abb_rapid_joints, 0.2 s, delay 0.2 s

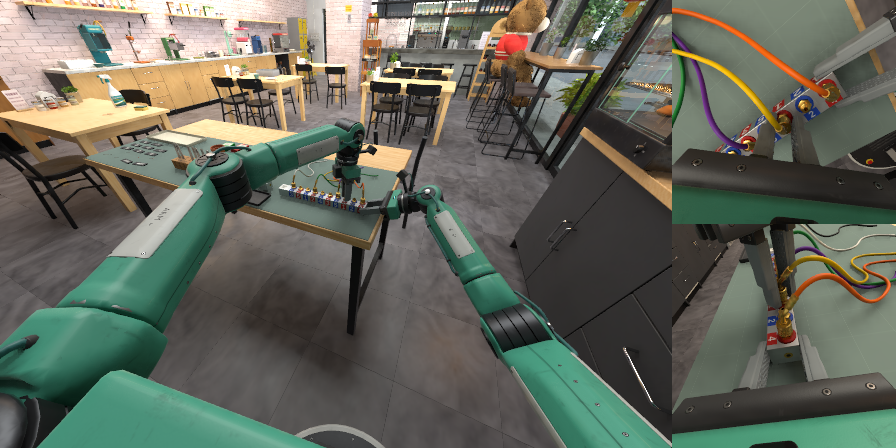R joints 57 4 -36 57 -91 65 -60, 767 90 20, 12 92 -38, 99 -13 0, 35. L joints 93 17 -90 51 -88 92 -22, 782 161 50, 0 1 -100, -83 -56 0, 18. Torso joints 470. Camera 139 23 468, 74 20 -64, 26 -97 0
T_ROB_R: MoveAbsJ [57.3,3.7,-36.4,57.0,-90.8,64.8,-60.1], vmax, fine, tool0;
T_ROB_R: g_MoveTo 34.7;
T_ROB_L: MoveAbsJ [93.0,17.0,-90.4,50.6,-88.4,92.2,-22.2], vmax, fine, tool0;
T_ROB_L: g_MoveTo 18.0;
Set_torso [470.0];

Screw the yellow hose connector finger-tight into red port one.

T_ROB_R: MoveAbsJ [57.3,3.7,-36.4,56.9,-90.8,64.9,-60.1], vmax, fine, tool0;
T_ROB_R: g_MoveTo 24.4;
T_ROB_L: MoveAbsJ [93.0,16.8,-90.4,50.2,-88.2,92.3,12.9], vmax, fine, tool0;
